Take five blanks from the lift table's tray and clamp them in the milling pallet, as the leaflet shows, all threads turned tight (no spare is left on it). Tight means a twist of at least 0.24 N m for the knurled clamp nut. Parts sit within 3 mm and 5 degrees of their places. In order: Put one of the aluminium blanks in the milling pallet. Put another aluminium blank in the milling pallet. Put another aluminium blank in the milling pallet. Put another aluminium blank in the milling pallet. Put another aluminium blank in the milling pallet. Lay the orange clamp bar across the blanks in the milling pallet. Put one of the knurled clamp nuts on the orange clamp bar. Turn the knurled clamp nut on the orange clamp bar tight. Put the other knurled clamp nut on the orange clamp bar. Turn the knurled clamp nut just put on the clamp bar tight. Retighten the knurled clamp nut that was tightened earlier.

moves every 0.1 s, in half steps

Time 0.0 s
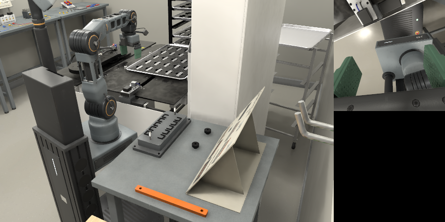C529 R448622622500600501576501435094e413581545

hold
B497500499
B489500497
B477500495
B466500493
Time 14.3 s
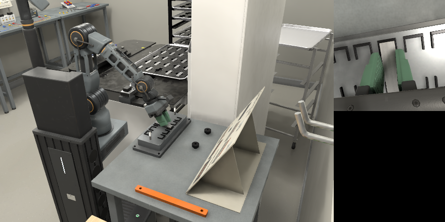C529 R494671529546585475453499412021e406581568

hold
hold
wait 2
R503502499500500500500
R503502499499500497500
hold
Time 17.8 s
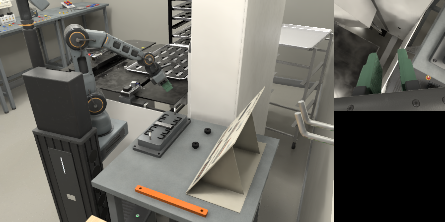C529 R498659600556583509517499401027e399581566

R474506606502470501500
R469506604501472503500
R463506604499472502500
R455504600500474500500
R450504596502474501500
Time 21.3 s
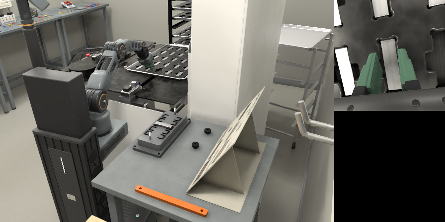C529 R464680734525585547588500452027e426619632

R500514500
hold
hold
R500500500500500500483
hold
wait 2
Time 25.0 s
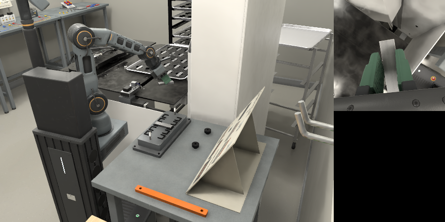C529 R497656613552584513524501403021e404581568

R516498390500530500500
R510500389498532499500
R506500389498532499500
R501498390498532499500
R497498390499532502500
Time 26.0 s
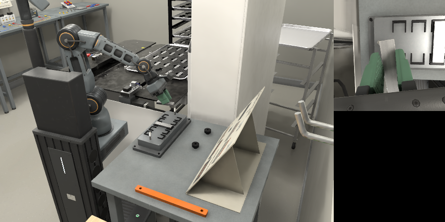C529 R495656552551584482464501407021e392582569

R492518401498530499500
R503536432498520499500
R513550464
R516548483
R513536490
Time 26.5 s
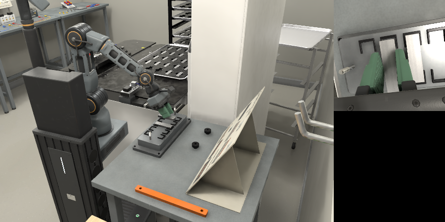C529 R497667539548584475453501411021e402581569

R508520497
R503506499
hold
hold
R498500499503502508500
R498502499506502511500
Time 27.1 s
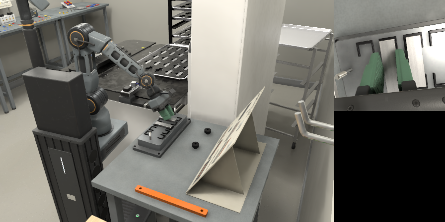C529 R498668539546585476453501412021e405581568

R500506500505500509500
R500508500
R500508500
R500508500
R502506501500500500500
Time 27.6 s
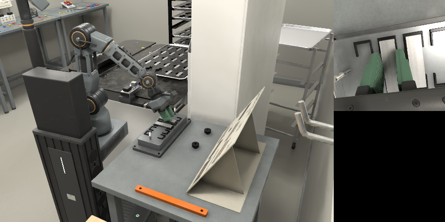C529 R498670539544587477453501412021e407581568

R504506500500500500500
R503508499498500495500
R500508500496500490500
R500504500497500492500
hold
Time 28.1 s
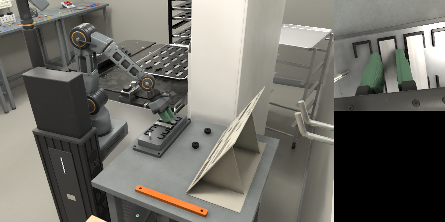C529 R498671539547585476453501412021e407581568

hold
R502502501499500497510
R502502501498500499506
R502502501500500500500
hold
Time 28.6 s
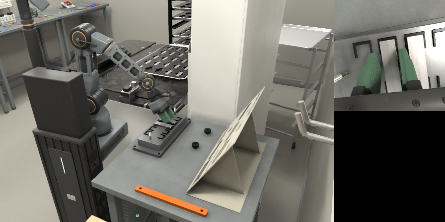C529 R498672539548584475453501412031e407581568

R498496499
R496482500
R495462502
R494438508500498500500
R493426521500496500500
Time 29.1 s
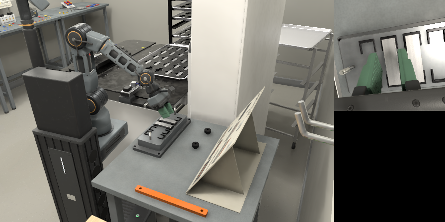C529 R497663540548584476453501412027e400581569

R495448557500486500500
R503478590500476500500
R507496605500472500500
R506504609500470500500
R505508611500468500500
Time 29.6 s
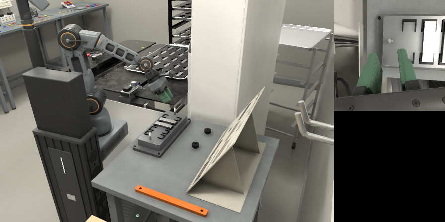C529 R497656563552584486473500404027e393582568

R504508613500468500500
R502508612502470501500
R500506613502470501500
R495506613500468500500
R488508610502468501500
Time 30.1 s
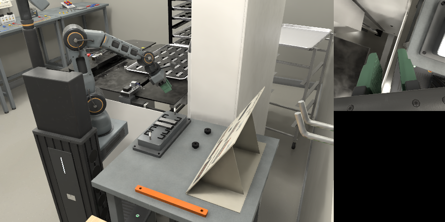C529 R497658594554584500501500400027e398581566

R480508609502470501500
R475506609502470501500
R467506608502470501500
R462506605500472500500
R455506600500474500500
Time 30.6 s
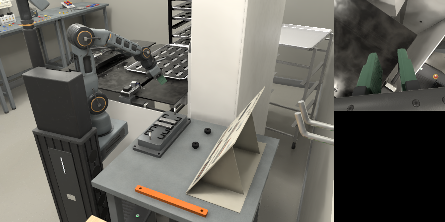C529 R489659623552584515528500404027e404581567

R450506598502474501500
R444504596502474501500
R439506593502474501500
R438506591502474501500
R436504590500474500500
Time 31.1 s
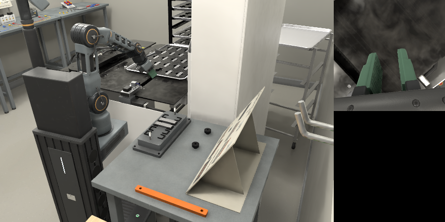C529 R473660649547584527550500413027e408581572

R435504592500476500500
R435504592501476503500
R436506590501476503500
R436506590500476500500
R435504592500476500500
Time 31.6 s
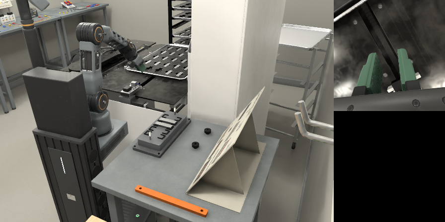C529 R455660674539584536568500427027e410582583

R435504592502476501500
R436506590502474501500
R436506590502474501500
R437506593500476500500
R445510594500478500500
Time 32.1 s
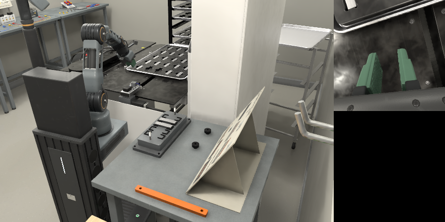C529 R438661699530584544583500444027e410587599

R467518599502482501500
R494526602502486501500
R518534595
R534536579
R531528559
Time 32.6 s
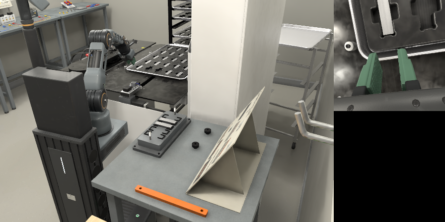C529 R437668724525585547588500453027e413601620

R522520540
R512510518
R504504506
hold
hold
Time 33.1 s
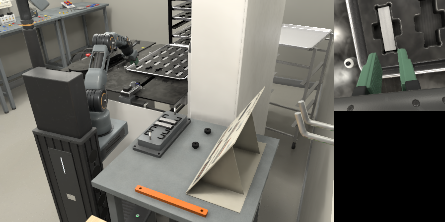C529 R440670729525584547588500453027e414606625

hold
R507506514
R517514531
R528524551
R533528562
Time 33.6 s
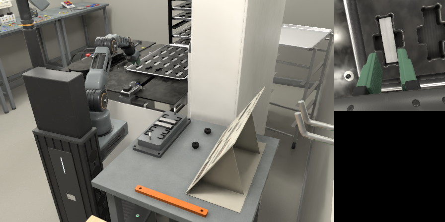C529 R443673736525584547588500453027e416613631

R526532550500498500500
R515532530
R507528514
R502524505
R500514500
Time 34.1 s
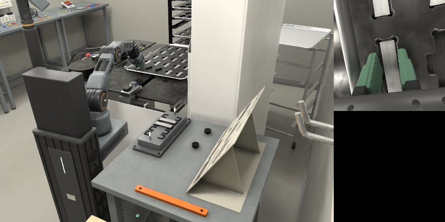C529 R447681744525585547589500454027e419626638

hold
hold
R500500500500500500483
hold
hold
hold
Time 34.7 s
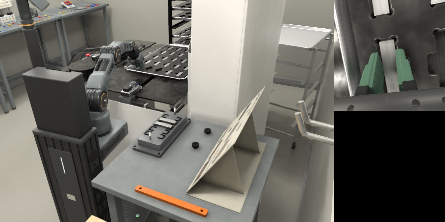C529 R447682744525584548589500453021e419626638

hold
hold
R500498500
R500482500
R500460500
R499440497
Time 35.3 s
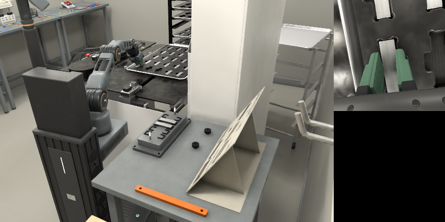C529 R447676743525584548589500454021e418624637

R495430491
R482432466
R469438435500502500500
R477450412500506500500
R494464402497510501500
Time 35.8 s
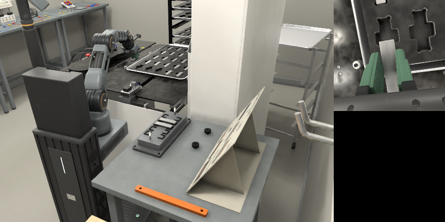C529 R442660728526584548587501451021e415605624

R519482399497516501500
R541492398500520500500
R551498400500522500500
R553498401497522501500
R552498403497524501500
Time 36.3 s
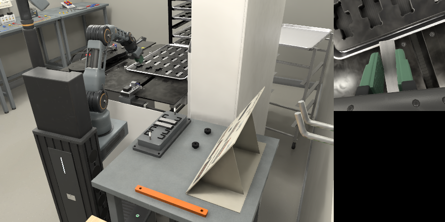C529 R453658700534584541576501435021e414590604

R552498403498524499500
R553498401498524499500
R555498402500524500500
R555498402500524500500
R553498401498522499500
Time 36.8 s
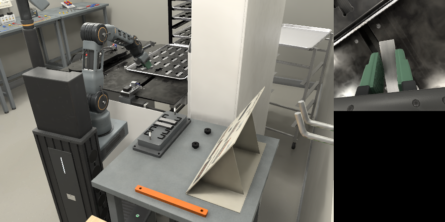C529 R468657673543584533561501420021e413583587

R552498403498522499500
R552498403498524499500
R553498401500524500500
R553498401500524500500
R551498400498524499500
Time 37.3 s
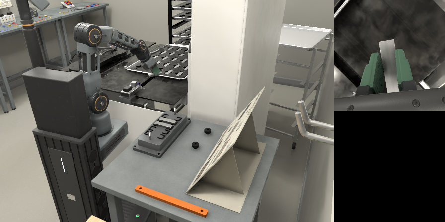C529 R482656646549584524542501409021e409581574

R549498399497524501500
R546496398500526500500
R542498396498528499500
R535498393498528499500
R531498391498530499500
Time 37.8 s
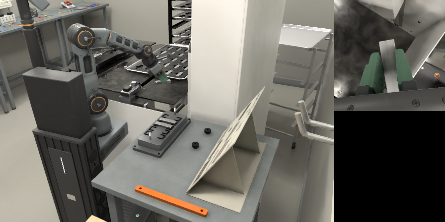C529 R493656617553584511519501402021e404581567

R526498392498530499500
R523500390500532500500
R517498388500532500500
R513498388498532499500
R508500388497534501500
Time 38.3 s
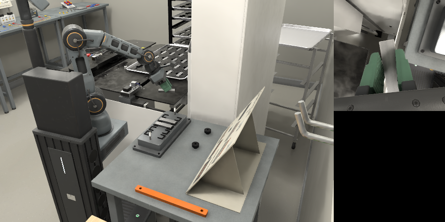C529 R497656587554584495490501401021e397581565

R505498387497536501500
R503498386498534499500
R503500386498534499500
R506506389498534499500
R508516399500530500500
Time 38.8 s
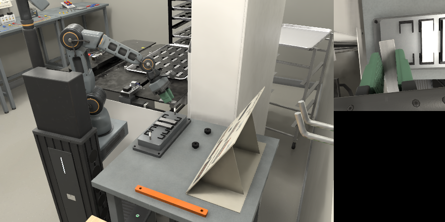C529 R498657556550584479459501409021e395581568

R513534427499520502500
R519550460497510501500
R519548482498504499500
R515538491
R509520495
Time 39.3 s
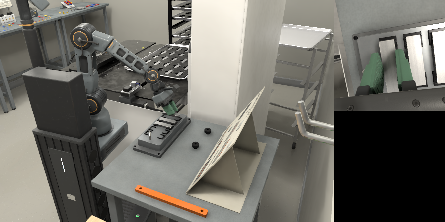C529 R502668548548584475453500412021e407581568

R503506499
hold
hold
R501502498504500506500
R500502500506500511500
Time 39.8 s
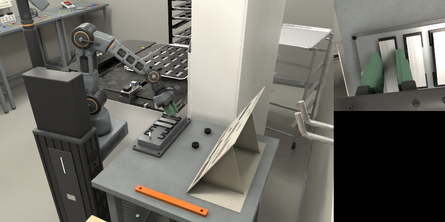C529 R502668548545586476453500412021e408581568

R500506500
R500510500501500503500
R500510500
R500508500
R501504498
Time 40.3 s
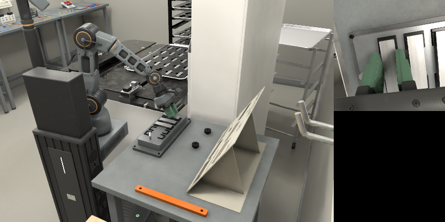C529 R502671548543587477453500412021e410581568

R503502497499500497500
R503504499496500494500
R500506500496500490500
R499504502497498492500
hold
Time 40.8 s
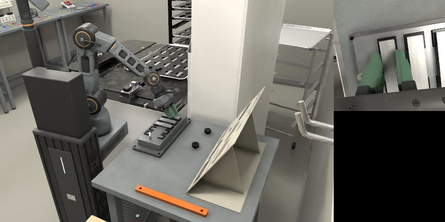C529 R503671548548584475453500412021e410581568

hold
hold
R500504500500500500510
R500502500500500500506
hold
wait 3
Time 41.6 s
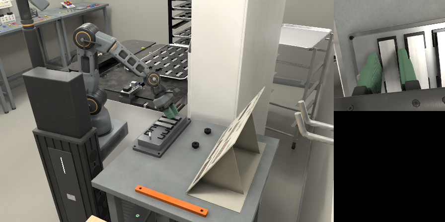C529 R503672548548584475453500411027e410581568

R500492500
R497474501
R493452506
R491432511
R490436533500490500500
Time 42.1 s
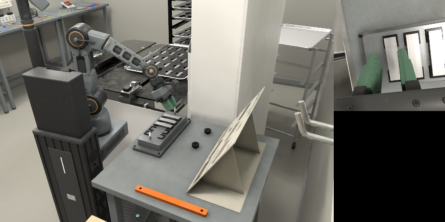C529 R501660550548584476455500411027e402581568

R488460569500478500500
R486484594500468500500
R486498605500464500500
R487506607502464501500
R487508607502464501500
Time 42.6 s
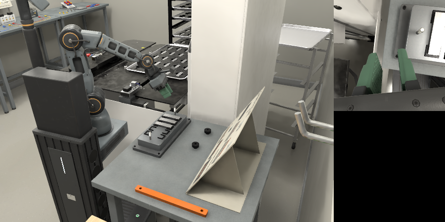C529 R497657577553584491484500401027e394581566

R487506607500462500500
R485506607500462500500
R484506609502464501500
R486506609502464501500
R486508609502462501500
